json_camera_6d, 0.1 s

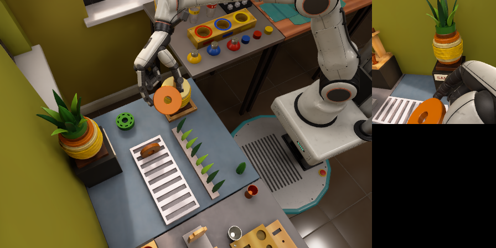R -70 -98 897, 34 86 37, -88 43 -21, 57, tips 21 14 177, 22 120 178, 9 64 89, -14 61 79, -31 59 72. Base. Camera 982, 4 -48 -88
{"arm": {"position": [-0.070, -0.098, 0.897], "rotation": [0.342, 0.253, -0.905, -0.876, 0.434, -0.210], "gripper": 0.057, "thumb": [0.021, 0.014, 0.177], "index": [0.022, 0.120, 0.178], "middle": [0.009, 0.064, 0.089], "ring": [-0.014, 0.061, 0.079], "little": [-0.031, 0.059, 0.072]}, "base": [0.000, 0.000, 0.000]}

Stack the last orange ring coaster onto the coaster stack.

{"arm": {"position": [-0.067, -0.142, 0.927], "rotation": [0.287, 0.099, -0.953, -0.877, 0.428, -0.220], "gripper": 0.041, "thumb": [0.022, 0.038, 0.174], "index": [0.023, 0.095, 0.176], "middle": [0.009, 0.064, 0.089], "ring": [-0.015, 0.061, 0.079], "little": [-0.030, 0.059, 0.073]}, "base": [0.000, 0.000, 0.000]}
